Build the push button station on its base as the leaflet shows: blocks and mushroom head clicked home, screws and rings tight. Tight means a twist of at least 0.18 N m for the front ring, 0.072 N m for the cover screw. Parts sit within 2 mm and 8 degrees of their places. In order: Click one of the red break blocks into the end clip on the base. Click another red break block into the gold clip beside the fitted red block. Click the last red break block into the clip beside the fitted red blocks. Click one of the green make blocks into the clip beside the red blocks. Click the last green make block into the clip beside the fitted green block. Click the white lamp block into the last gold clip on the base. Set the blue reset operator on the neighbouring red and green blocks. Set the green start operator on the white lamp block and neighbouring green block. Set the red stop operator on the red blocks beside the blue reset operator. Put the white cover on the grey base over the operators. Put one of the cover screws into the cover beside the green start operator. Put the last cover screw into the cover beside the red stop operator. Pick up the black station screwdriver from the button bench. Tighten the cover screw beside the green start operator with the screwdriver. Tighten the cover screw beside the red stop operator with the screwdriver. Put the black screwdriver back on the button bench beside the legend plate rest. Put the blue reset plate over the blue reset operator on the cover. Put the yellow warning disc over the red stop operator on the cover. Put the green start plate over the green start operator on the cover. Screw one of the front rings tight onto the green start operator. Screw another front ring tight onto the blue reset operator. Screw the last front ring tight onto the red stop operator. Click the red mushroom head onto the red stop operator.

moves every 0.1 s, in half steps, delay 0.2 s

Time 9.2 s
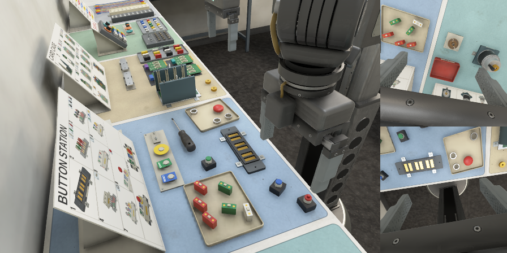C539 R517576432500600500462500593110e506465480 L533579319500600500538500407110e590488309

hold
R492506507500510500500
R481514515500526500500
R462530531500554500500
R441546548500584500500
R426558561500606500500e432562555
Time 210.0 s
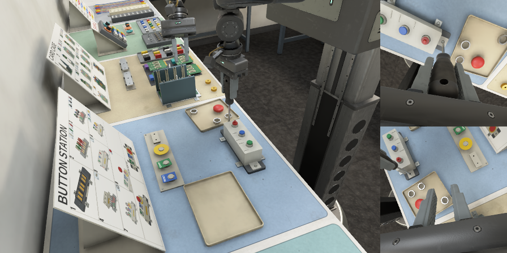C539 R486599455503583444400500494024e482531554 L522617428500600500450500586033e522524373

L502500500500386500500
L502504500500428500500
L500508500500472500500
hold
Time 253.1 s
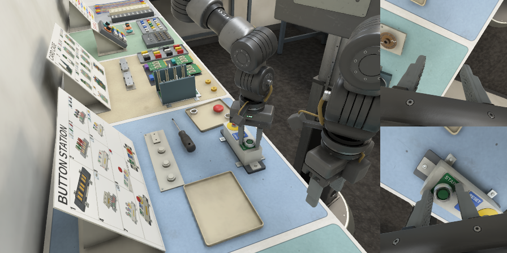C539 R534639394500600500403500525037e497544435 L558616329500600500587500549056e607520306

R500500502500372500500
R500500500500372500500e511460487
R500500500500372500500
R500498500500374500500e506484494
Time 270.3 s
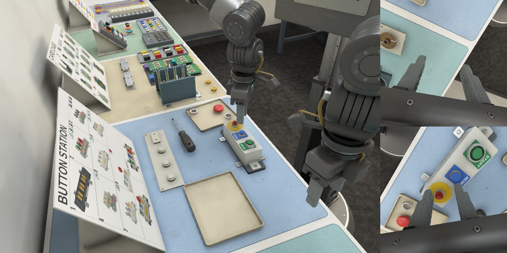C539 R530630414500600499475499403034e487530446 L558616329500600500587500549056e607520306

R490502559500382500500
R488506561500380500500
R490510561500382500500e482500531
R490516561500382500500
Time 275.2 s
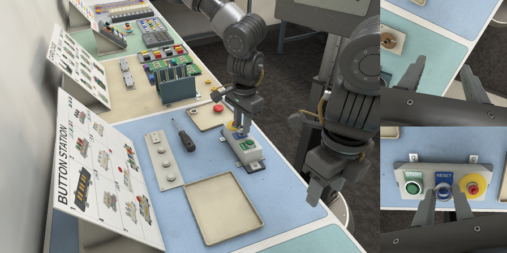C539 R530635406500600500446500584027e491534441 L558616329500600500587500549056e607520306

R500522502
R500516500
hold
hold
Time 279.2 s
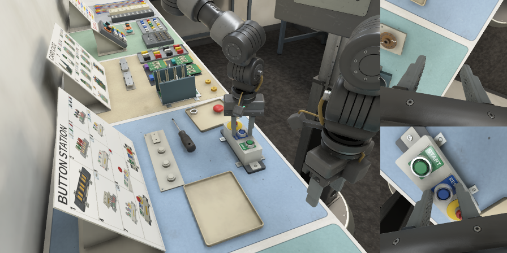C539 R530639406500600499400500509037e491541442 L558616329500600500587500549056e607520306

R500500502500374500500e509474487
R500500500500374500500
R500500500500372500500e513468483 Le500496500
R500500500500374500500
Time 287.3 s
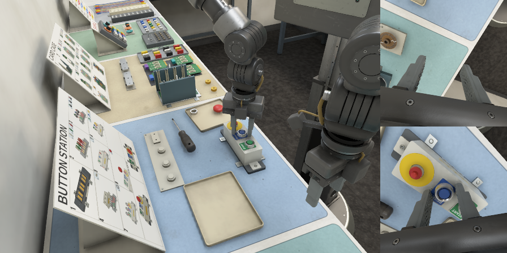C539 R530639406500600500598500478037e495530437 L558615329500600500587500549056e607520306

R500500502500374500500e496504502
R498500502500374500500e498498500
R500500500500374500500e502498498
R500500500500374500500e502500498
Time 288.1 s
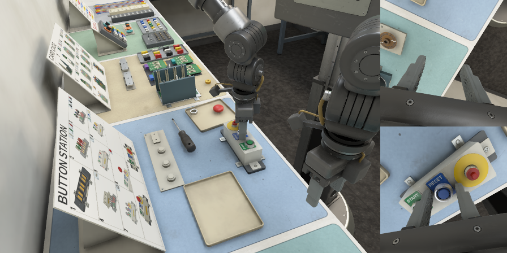C539 R530639406500600500500500600037e495529436 L558616329500600500587500549056e607520306

R500498500500468500500
hold
hold
hold
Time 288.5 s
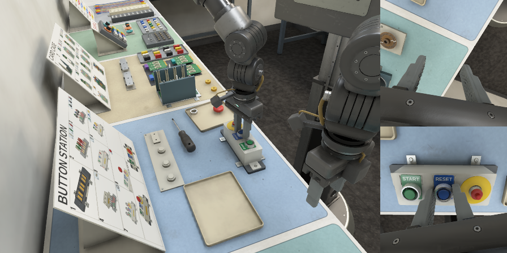C539 R530639406500600500447500585028e497526434 L558616329500600500587500549056e607520306

R500500500500550500490
R500500500500600500500
R500500500500624500500
R500500500500626500500
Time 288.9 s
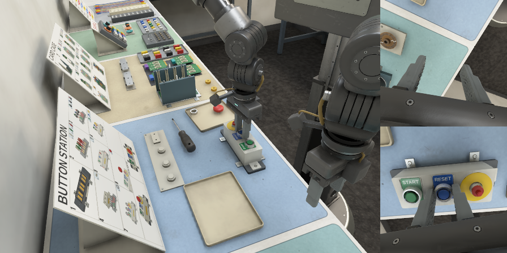C539 R530639406500600500466500594028e496527435 L558616329500600500587500549056e607520306

R500500500500626500500
R500500500498628500500
R500500500498626500500e489526515
R500500500500628500500
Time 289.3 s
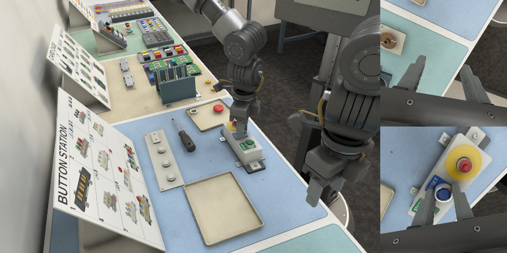C539 R530639406500600500552500586027e493533438 L558616329500600500587500549056e607520306

R500500500500628500500
R500500500500628500500
R500500500500626500500e495524510
R500500500500626500500
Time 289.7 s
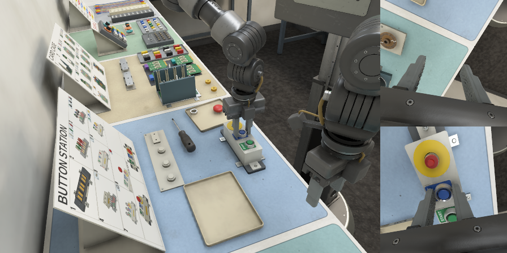C539 R530639406500600500599500513027e491539441 L558616329500600500587500549056e607520306

R500500500500626502500
R500500500500626502500e498510504
R498500500500628500500e500498500
R498500500500628500500
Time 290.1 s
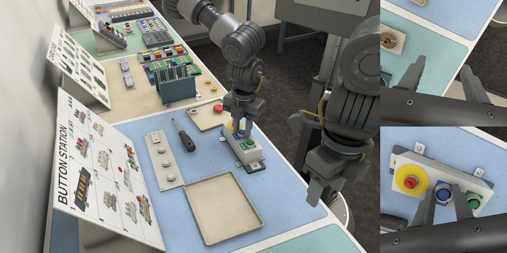C539 R530640406500600500573500431027e490544443 L558616329500600500587500549056e607520306

R498500500500626502500e500494498
R498500500500626502500
R500500500500626500500e502500498
R500500500500628500500e502498498
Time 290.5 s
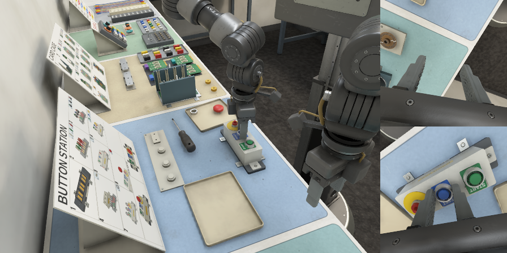C539 R530640406500600500492500400027e490545444 L558616329500600500587500549056e607520306

R498500500500626500500e502498498
R498500500500626500500e502492496
R498500500500628500500
R500500502500628502500e498510504
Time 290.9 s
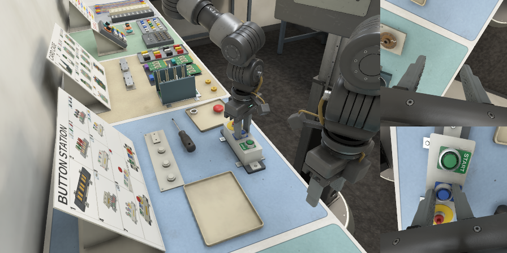C539 R530640406500600500417500444027e490545443 L558616329500600500587500549056e607520306

R500500502500626500500e502500498
R500500500500616500510
R500500500500576500509
R500500500500532500500
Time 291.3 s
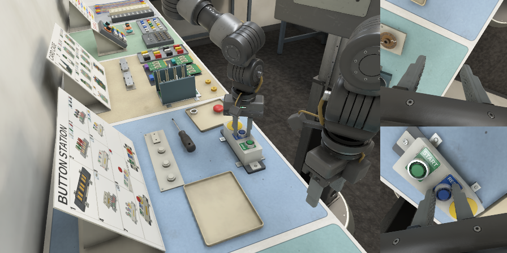C539 R530640406500600500404500529027e490545444 L558616329500600500587500549056e607520306

R500500500500506500500
R500500500500492500500
R500498500500450500500e502482494
R500498500500406500500
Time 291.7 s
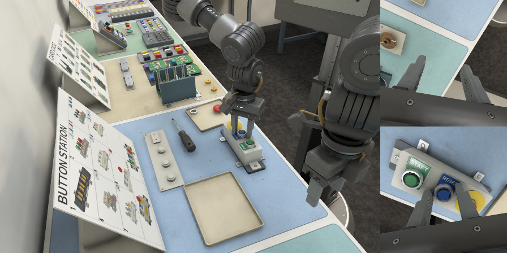C539 R530640406500600500414500551036e490546444 L558616329500600500587500549056e607520306

R500498500500380500500
R502500502500376500500e505472488
R500500502500376500500
R500500500500374500500
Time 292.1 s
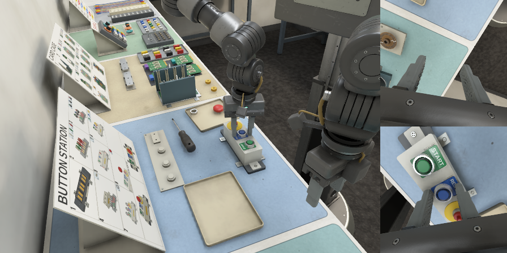C539 R530640406500600500401500488036e490543443 L558616329500600500587500549056e607520306

R500500500500376500500e507470487
R500500500500376500500
R500500500500376500500
R502498500500374500500
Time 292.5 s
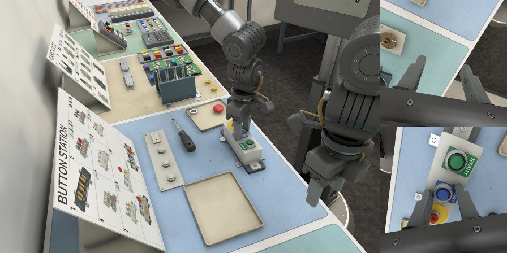C539 R530640406500600500446500416036e492537440 L558616329500600500587500549056e607520306

R500498502500376500500e515468483
R500500500500384500483e506486494 Le498494500
R500500500500426500500
R500502502500468500500
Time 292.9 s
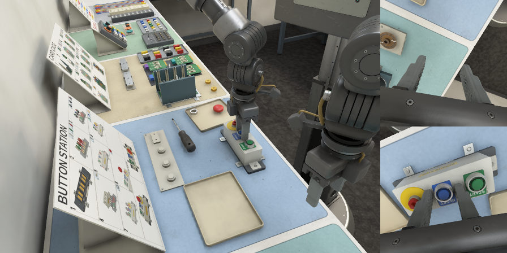C539 R530639406500600500530500405036e494531437 L558615329500600500587500549056e607520306

hold
R500498500500508500500
R500498500500552500500
R500498500500596500500
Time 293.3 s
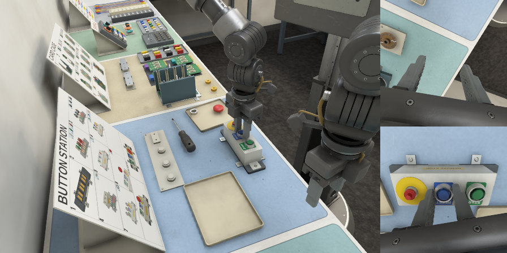C539 R530640406500600500552500414028e494531437 L558616329500600500587500549056e607519306

R500498500500622500500
R498498500500626500500
R498498500500628500500
R498498500500628500500e495524510
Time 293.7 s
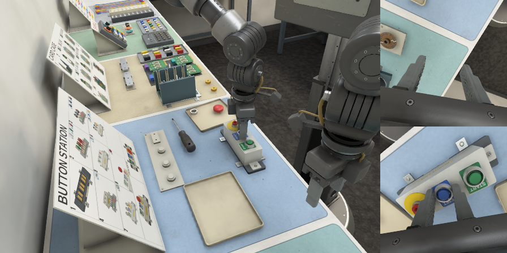C539 R530640406500600500488500401028e492535439 L558616329500600500587500549056e607519306

R500498500500628500500
R500498500500624500500
R500498500500610500500
R500498500500590500500
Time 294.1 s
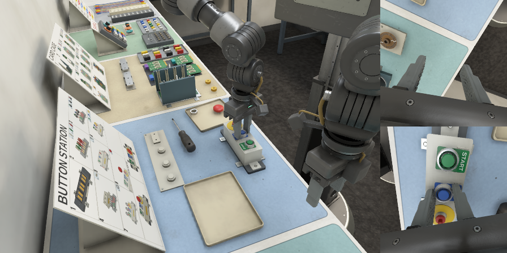C539 R530640406500600500415500448028e491541442 L558616329500600500587500549056e607519306

R500498500500554500500e500508502
hold
R500500500
hold
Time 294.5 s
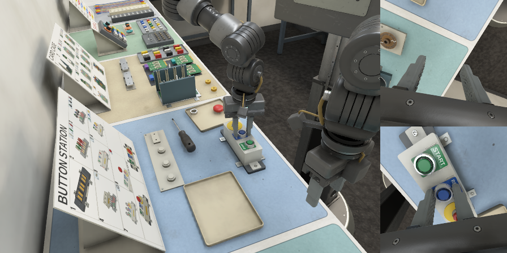C539 R530640406500600500400500497028e490546444 L558616329500600500587500549056e607519306

hold
R500500500500524500500
R500500500500542500500
R500500502500534500500
R500500502500514500500
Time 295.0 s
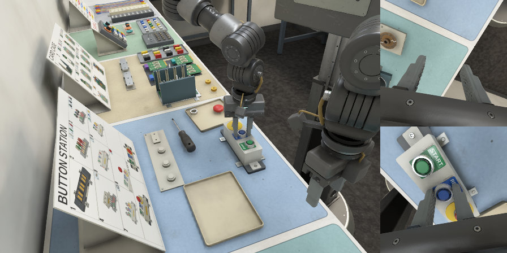C539 R530640406500600500400500508028e490546444 L558616329500600500587500549056e607519306

hold
R500500500500502500490
hold
hold
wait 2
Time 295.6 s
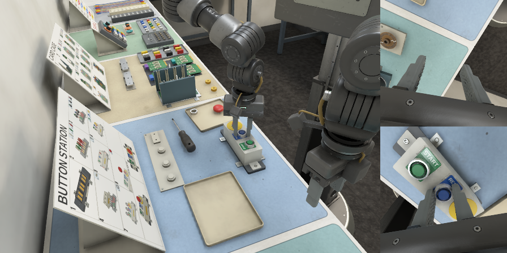C539 R530640406500600500402500518027e490547444 L558616329500600500587500549056e607519306

hold
R500500500500502500511
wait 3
R500488502
R500468502e498464494
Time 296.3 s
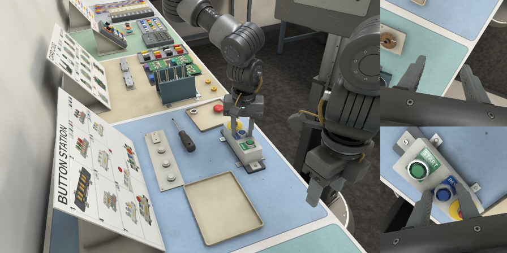C539 R530640406500600500402500518038e490547444 L558616329500600500587500549056e607519306

R485458519500506500506e483450511
R461464553500516500500e461462549
R438478588500524500500e442478588
R425488607500530500500
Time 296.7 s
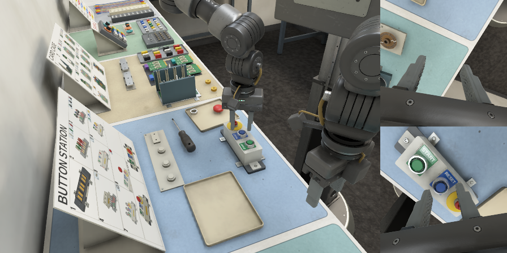C539 R528634408500600500402500521043e489541445 L558616329500600500587500549056e607519306

R420498616502532498500
R419500612500534500500
R421504612500534500500
R425512611502532500500e471498640
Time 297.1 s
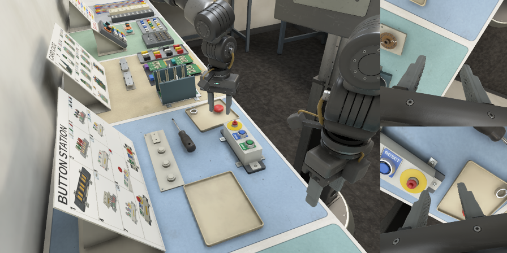C539 R515632427500600500408500539044e476538466 L558616329500600500587500549056e607519306

R429530607502530500500e485508631
R436554593500528500500e498526612
R451568569500520500500
R472564538500512500500
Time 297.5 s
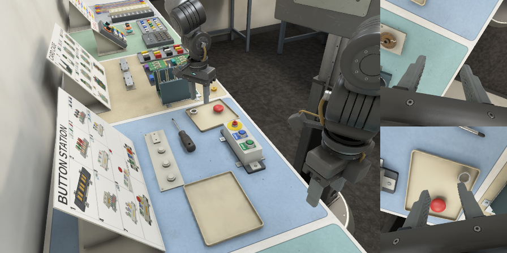C539 R497636451500600500421500561044e469539495 L558615329500600500587500549056e607519306

R491542511
R498518500
hold
hold
